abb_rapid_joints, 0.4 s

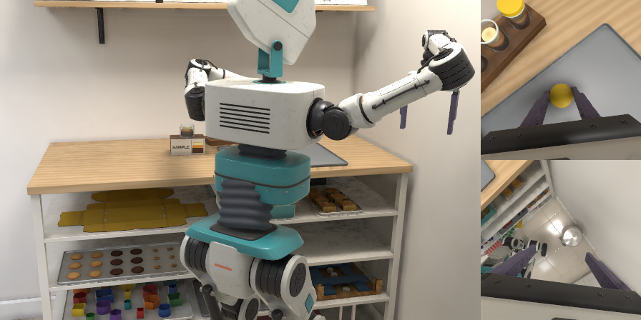R joints 2 119 19 108 124 -98 25, 340 -399 234, 0 0 -100, 0 -100 0, 128. L joints 108 42 -119 90 -95 64 65, 595 275 26, 33 9 -94, 27 -96 0, 58. Torso joints 317. Base. Camera -1274 -777 560, 81 53 -27, 55 -84 1
T_ROB_R: MoveAbsJ [1.6,119.3,18.7,107.8,124.4,-98.1,24.9], vmax, fine, tool0;
T_ROB_R: g_MoveTo 128.0;
T_ROB_L: MoveAbsJ [108.1,41.6,-119.0,89.7,-94.7,64.3,65.4], vmax, fine, tool0;
T_ROB_L: g_MoveTo 58.4;
Set_torso [316.9];
Set_base [0.0,0.0,0.0];

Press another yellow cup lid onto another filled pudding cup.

T_ROB_R: MoveAbsJ [1.5,119.5,18.8,107.7,124.5,-98.2,24.8], vmax, fine, tool0;
T_ROB_L: MoveAbsJ [112.3,43.8,-119.1,88.0,-90.7,66.7,59.7], vmax, fine, tool0;
T_ROB_L: g_MoveTo 50.5;
Set_torso [315.7];
Set_base [-0.1,0.0,0.0];
